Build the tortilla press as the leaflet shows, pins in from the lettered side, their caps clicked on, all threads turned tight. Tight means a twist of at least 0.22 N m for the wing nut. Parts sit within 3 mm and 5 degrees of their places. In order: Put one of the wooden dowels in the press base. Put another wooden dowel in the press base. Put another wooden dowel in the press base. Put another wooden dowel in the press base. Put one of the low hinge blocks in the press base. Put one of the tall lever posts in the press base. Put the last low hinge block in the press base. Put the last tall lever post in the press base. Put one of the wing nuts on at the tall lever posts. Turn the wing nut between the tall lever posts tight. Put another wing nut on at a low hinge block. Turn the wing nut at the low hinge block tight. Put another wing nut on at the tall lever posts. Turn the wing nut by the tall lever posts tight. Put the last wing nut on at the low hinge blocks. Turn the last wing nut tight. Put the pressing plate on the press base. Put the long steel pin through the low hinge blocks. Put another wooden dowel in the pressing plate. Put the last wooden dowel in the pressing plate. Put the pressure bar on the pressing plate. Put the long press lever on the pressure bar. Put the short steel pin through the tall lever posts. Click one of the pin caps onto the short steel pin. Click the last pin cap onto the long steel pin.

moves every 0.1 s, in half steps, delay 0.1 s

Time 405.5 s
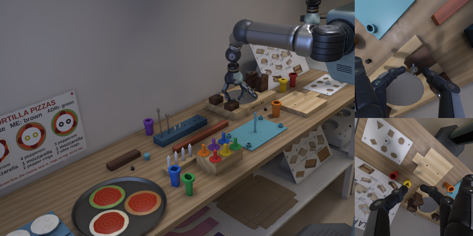C528 R663653734500600500486500401025t500478644i523601631m500521646r477598633e733567715 L560708692502600500400502506035t500527645i523397629m500475646r477398630e562603624

L497498493500522500500m500504500
L499498494500530500500t500494500m500506500
L499498497500548500500t500497499m500505499
L501498498502564501500t500489496i500503502m500517494r500502502
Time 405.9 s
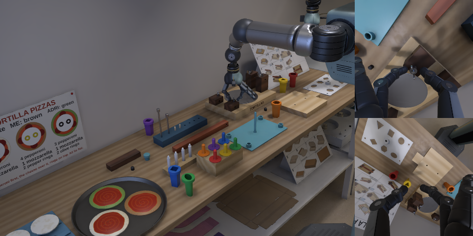C528 R663653733500600500486500401025t500478644i523601631m500521646r477598633e733567715 L559708691502600499403502526023t500521645i523397629m500481647r477398630e563601625

L499498497501570503500t500497500i500500499m500502500r500500499
L499498497499574502500t500496499i500501501m500505499r500501500e514496515
L497498498500572500500t500498500i500502502m500504499r500501501e509506508
L498500496500572500500t500502501i500499499m500497501r500498498
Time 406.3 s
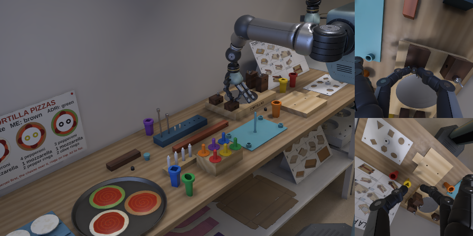C528 R663653733500600500486500401025t500478644i523601631m500521646r477598633e733567715 L559708692501600498431502572012t500516644i523398630m500486646r477401633e564600626

L498498496500572500500e506504509
L498498496500574500500t500503501r500496496
L498500496500572500500m500498501e507510504
L499498497501572503500t500502501
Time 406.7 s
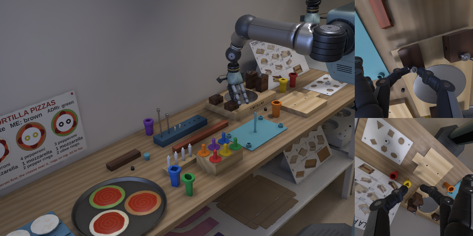C528 R663653733500600500486500401025t500478644i523601631m500521646r477598633e733567715 L559708692501600498485502599017t500518645i523398629m500483647r477402633e565599627

L498500496499572502500t500501501e507506507
Re494500501 L499500497500572500500e507510504
L499498497500574500500e505508503
L499498497500570500500m500501500
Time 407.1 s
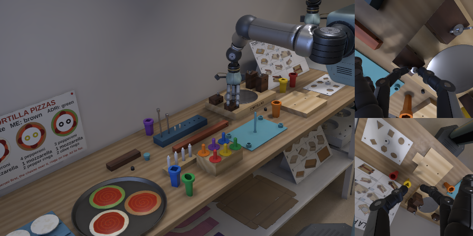C528 R663652734500600500486500401025t500478644i523601631m500521646r477598633e733566715 L559708692500600498531502595020t500519646i523398629m500482647r477402633e565599627

L501500496500542500500t500498499
L501498496502516501500e500506500
Lt500497499m500502500
Lt500497499m500503499
